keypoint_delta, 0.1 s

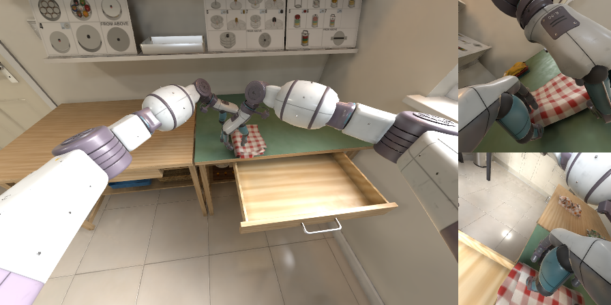R 35 491 532, 16 99 1, -98 16 -11, 36, tips 21 30 153, 30 86 155, 6 86 154. L 18 492 672, 16 99 4, -96 16 -22, 37, tips 22 -29 153, 30 -86 155, 6 -87 155. Base. Head -9 46. Camera 1322, 0 72 70, 100 0 0

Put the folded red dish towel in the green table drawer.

R498508499t500500500i500500500m500500500 L498508499502500502502499501t500499500i500500500m500500500 B500500500 E499500
